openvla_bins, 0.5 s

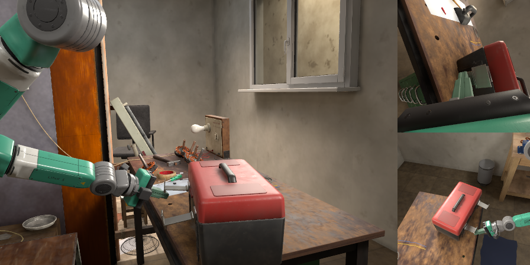R -114 204 1010, 71 33 62, 47 -88 -7, 0. Base. Camera 429, -3 -99 -14

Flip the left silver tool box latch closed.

146 85 122 128 128 128 1 128 128 128
